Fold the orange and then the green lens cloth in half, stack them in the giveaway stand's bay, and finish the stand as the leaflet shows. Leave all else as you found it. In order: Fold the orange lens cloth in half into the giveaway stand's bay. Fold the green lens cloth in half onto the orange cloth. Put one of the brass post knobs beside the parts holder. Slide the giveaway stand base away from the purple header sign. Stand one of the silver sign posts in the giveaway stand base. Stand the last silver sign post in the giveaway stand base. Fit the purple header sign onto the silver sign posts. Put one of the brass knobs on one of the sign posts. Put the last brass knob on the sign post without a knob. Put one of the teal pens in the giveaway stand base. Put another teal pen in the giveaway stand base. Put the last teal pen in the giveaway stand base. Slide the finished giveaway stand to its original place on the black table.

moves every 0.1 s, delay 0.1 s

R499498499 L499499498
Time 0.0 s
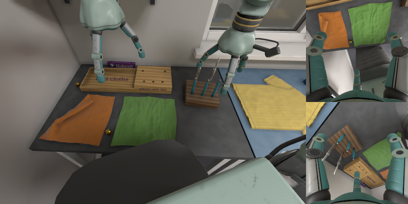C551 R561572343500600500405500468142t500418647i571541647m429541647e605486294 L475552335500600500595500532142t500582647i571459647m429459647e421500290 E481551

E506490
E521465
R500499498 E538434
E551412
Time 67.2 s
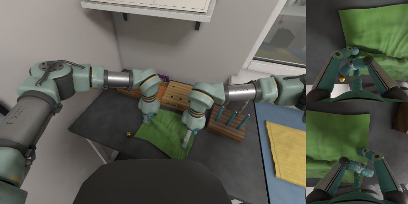C547 R539635330500600501557501418058t500528602i507504647m436537647e603555310 L495634348501600501599499511014t500471602i505499645m490495647e431556323 E499547

Ri497498498m513493502
Rm521488503 Lt500500501
Ri497498498m519489504 Lt500499502
R500499500m519489502
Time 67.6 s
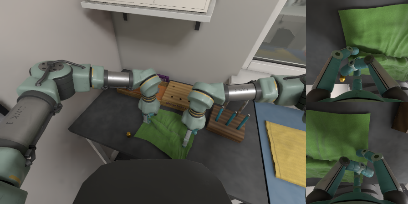C547 R539634329500600501557501418049t500528602i505503645m445532648e603555310 L495634348501600501599499511013t500472601i505499645m490495647e431556323 E499547

Rm518489501
Rm519489500
Rm518490500 Lt500500499
Rm517490500 Lt500501498
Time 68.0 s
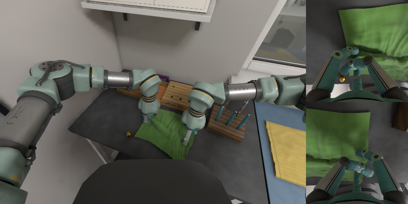C547 R539634329500600500557500418042t500528602i504502645m453527650e604555311 L495635348501600501599499511014t500471603i505499645m490495647e431557324 E499547

Rm517490500
Rm517490500
Rm517490499
Rm518489499 Lt500500501
Lt500499502
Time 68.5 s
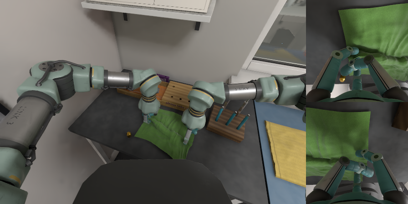C547 R539634329500600500557500418037t500528602i504502645m460523651e604555311 L495635348501600501599499511013t500472601i505499645m490495647e431557324 E499547

Rm518490498
R501500502m518489498 L500499499
R501497502502500499500 L500498498
R501493501502498499500m518489498 L499497497t500500499
R499488498501494499500m517490497 L499494495t500501498
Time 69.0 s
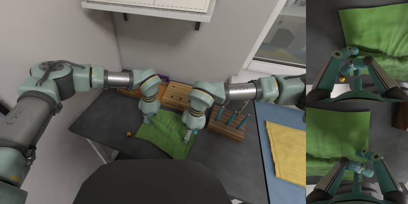C547 R539634329500600500558500418032t500528602i504502645m466520651e604555311 L495635348501600501599499511014t500471603i505499645m490495647e431557324 E499547

R497485492501487500500m517491496 L498493493
R493485486501478500500m517490496 L498491492
R491489480500469500500m515491496 L498492491
R489492476500463500500m513493496 L498492491t500500501
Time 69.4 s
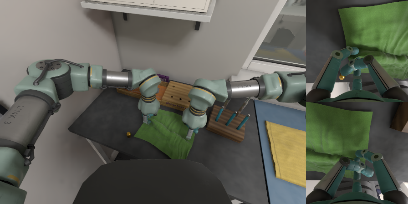C547 R538630327500600501567501426018t500528602i504502645m484510648e604552310 L494633346501600501599499511013t500472601i506499645m490495647e430555323 E499547

R488495475499460500500m509495497 L498492490t500499502
R488495474499459500500 L498492490
R487496474499459500500t500500499 L498492490
R488496475499460500500t500500498 L498493491
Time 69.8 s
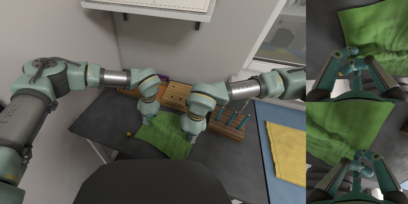C547 R535628320500600500592500461012t500528602i505501645m493504646e601548312 L494631343501600501599499511014t500472602i506499645m490495647e428554323 E499547

R490496478499465500500 L498494492t500500498
R492497483499473501500 L499495493t500501498
R495497488499482501500t500500501
hold
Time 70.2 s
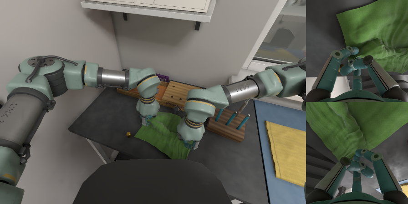C547 R531627313500600499600500501012t500528600i505501645m493504646e598546314 L494629341501600501599499511014t500471601i506499645m491495647e427553323 E499547

R498498496500496500500t500500502 L500498498
R499499498 Lt500500501
R499499499 Lt500499502
hold
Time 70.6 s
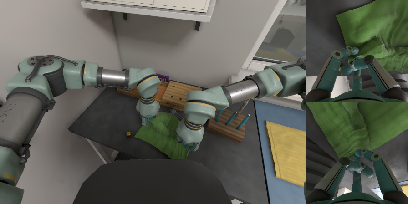C547 R531627311499600499600501509012t500528602i505501645m493504646e597545314 L494629340501600501599499511013t500472601i506499645m491495647e427552323 E499547

Rt500500499i510508502m500500501
Rt500500498i508507500
Ri512509503 Lt500500499
Ri520512507 Lt500501498
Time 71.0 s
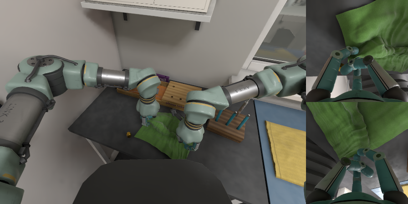C547 R531627311499600499600501509016t500528602i511506646m493504647e597545314 L494629340501600501599499511014t500471603i506499645m491495647e427552323 E499547

Rt500500501i520512506
Ri521512504
Ri520511501
Rt500500501i519511500 Lt500500501
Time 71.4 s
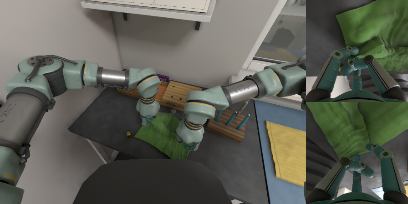C547 R531627311499600499600501509033t500528602i531518652m493504647e597545314 L494629340501600501599499511013t500472601i506499645m491495647e427552323 E499547

Ri518510498 Lt500499502
Ri515509496
Ri514508495
Ri512507496
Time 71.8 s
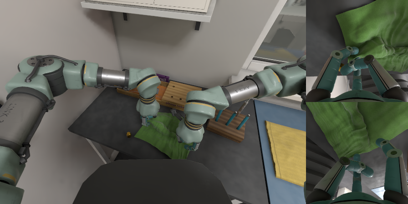C547 R531627311499600499600501509049t500528603i553530651m493504647e597545314 L494629340501600501599499511014t500471602i506499645m491495647e427552323 E499547

Lt500501499
Lt500501498
hold
R500502499
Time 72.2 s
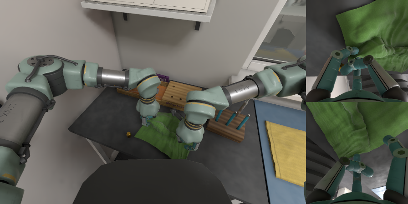C547 R531627311499600499600501509058t500528603i564537647m493504647e597545314 L494629340501600501599499511014t500472602i506499645m491495647e427552323 E499547

R500507499
R500513499 Lt500500501
R500518499 Lt500499502
R499517499
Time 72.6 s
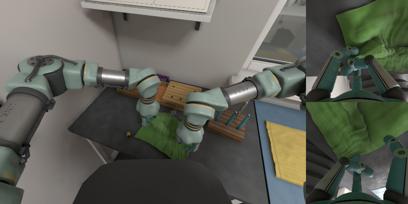C547 R531629311499600499600501509058t500528603i565537647m493504647e597547315 L494629340501600501599499511013t500472601i506499645m491495647e427552323 E499547

R499513498
R499507499
R500503499 Lt500500498
Re498498501 Lt500501498
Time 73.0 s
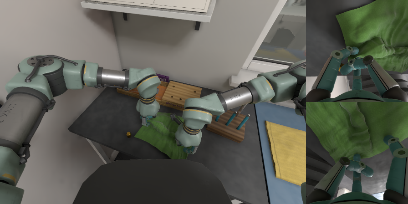C547 R531634311499600499600501509058t500528603i565537647m493504647e596550315 L494629340501600501599499511014t500471603i506499645m491495647e427552323 E499547

hold
hold
hold
Ri494497500m504498497 Lt500500501
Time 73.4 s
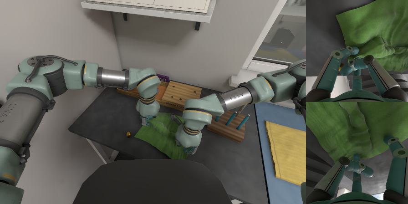C547 R532638312499600499600501509058t500528603i565537647m493504647e598553315 L496632341501600501599499511013t500472601i506499645m491495647e429556324 E499547

Ri482490503 Lt500499502
Ri479488503
Ri479488502
Ri480488502
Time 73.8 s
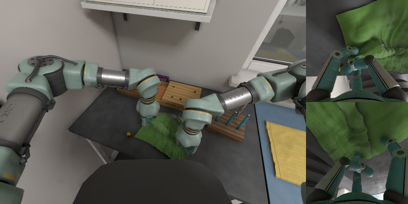C547 R533638312499600499600501508050t500528603i557533648m496502644e598553315 L496632341501600501599499511014t500471603i506499645m491495647e429556324 E499547

R499501497499500500500i481489501 Lt500501498
R499501497i483490501
Ri482490500
Ri483490500
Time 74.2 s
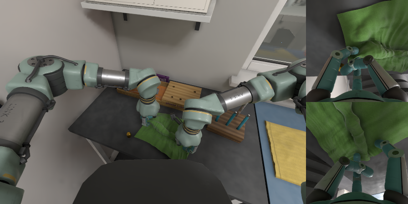C547 R533638313500600500600500508042t500528603i547527650m496502644e597553316 L496632341501600501599499511014t500472601i506499645m491495647e429556324 E499547

Ri483490500
Ri483490499 Lt500500501
Ri483489499
Ri482489499 Lt500499501
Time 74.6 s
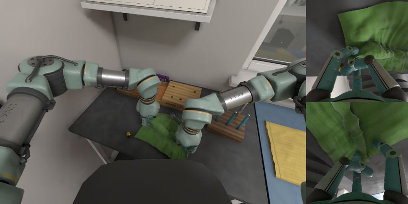C547 R533638313500600501600500508038t500528603i542525651m496502644e597552316 L496632341501600501599499511013t500472601i506499645m491495647e429556324 E499547

hold
Ri482490498
R499502495i482489498 Lt500500499
R499501495i482489498
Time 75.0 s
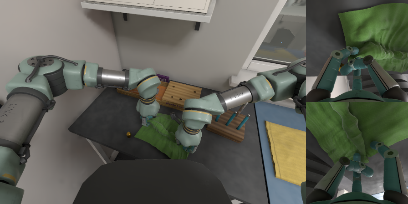C547 R533638313500600501600500508035t500528603i538522651m496502644e597552316 L496632341501600501599499511014t500471602i506499645m491495647e429556324 E499547

R499500495i482489497
Ri482490497
Ri483490496
Ri485491496 Lt500500501
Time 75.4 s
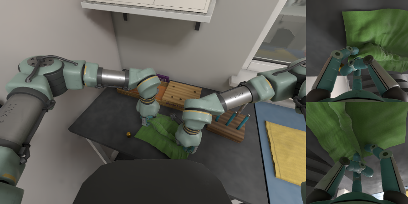C547 R533638312500600500600500508024t500528603i524513650m496502644e597552316 L496632341501600501599499511014t500471601i506499645m491495647e429556324 E499547

Ri485491495
Lt500500501
hold
hold
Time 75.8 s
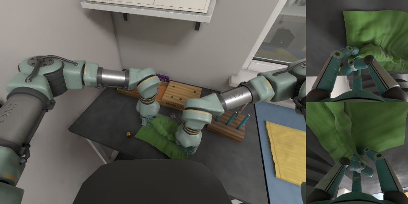C547 R532638312499600499600501508014t500528603i511505647m495501644e598553315 L496632341501600501599499511014t500471602i506499645m491495647e429556324 E499547

R500497499 L499498498t500500499
R499495498t500500499 L499497497
R499491497500501500500t500500498 L498495495
R498486495499502500500 L497492493500501500500
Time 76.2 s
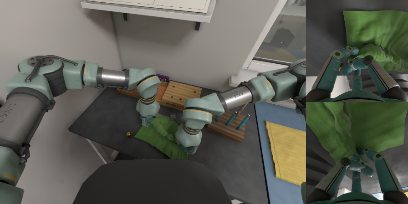C547 R532637312499600499600501508014t500528602i510505647m495500644e598552315 L496632341501600501599499511014t500471601i506499645m491495647e429556324 E499547

R498483493498505500500 L495489489499505500500
R497481491496509500500t500500501 L493487486497510500500t500500501
R497481490494515500500 L492486483496516500500
R496481489492520500500 L491486481495521501500
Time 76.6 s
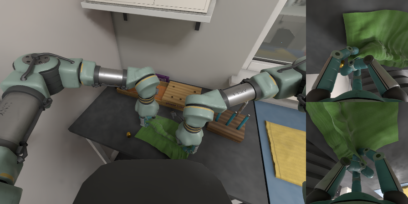C547 R532633310499600497600501504014t500528601i510505647m495500644e598550315 L495629338501600500600499506014t500471601i506499645m491495647e427554324 E499547

R495482489491522500500t500500501 L491485480494523501500
R495483487491522500500 L491486479494524501500
R496484487491521500500 L491487480494522501500t500500499
R496486486492519500500t500500499 L491489480495520500500
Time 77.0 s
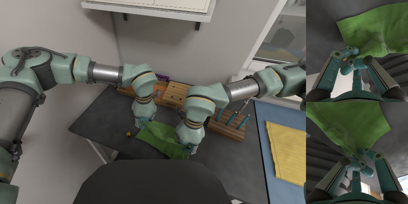C547 R531627307497599488598500480014t500528603i510505647m494500644e600550314 L492625332499600494598500482014t500472602i506499645m491495647e425549323 E499547

R496487486493517500500t500500498 L491490481495518500500
R495488487494516501500 L491491482496516500500
R496490489495513501500 L493492484497514501500
R497492491496510500500t500500501 L494494487497510501500t500500501
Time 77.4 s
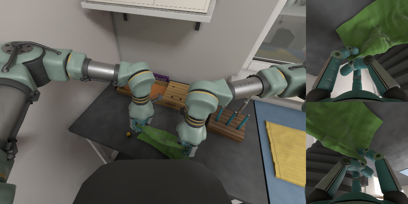C547 R529623302494598481592498461014t500528601i510505647m494500644e601551313 L489622326497599489592498461014t500471601i506499645m491495647e423546323 E499547

R498495494497506500500 L496496492498507501500
Rt500500502
R499498498t500500501 L499498498
hold
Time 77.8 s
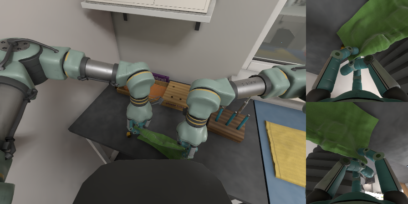C547 R528621300491597477588497453014t500528602i510505647m494500644e602552313 L487621323495599487588498452014t500471602i506499645m491495647e423544322 E499547

Lt500500499
Rt500500499
Rt500500498
hold
R499499500
R500499501t500500501 L500499501t500500501 B498501500
